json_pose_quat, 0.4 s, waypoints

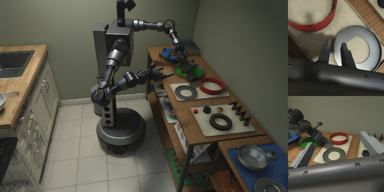R 413 -365 328, 83 56 -7, 56 -82 14, 110. L 657 -85 104, 51 -39 -77, -60 -80 -1, 24. Base. Camera 296 -1593 1061, -2 79 -62, 100 5 2
{"right": {"position": [0.413, -0.365, 0.328], "rotation": [0.154, -0.683, -0.262, -0.665], "gripper": 0.110}, "left": {"position": [0.657, -0.085, 0.104], "rotation": [0.107, 0.890, -0.301, 0.325], "gripper": 0.024}, "base": [0.000, 0.000, 0.000]}

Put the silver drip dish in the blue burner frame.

{"right": {"position": [0.414, -0.365, 0.327]}, "left": {"position": [0.674, -0.099, 0.026], "rotation": [0.107, 0.890, -0.304, 0.324]}}
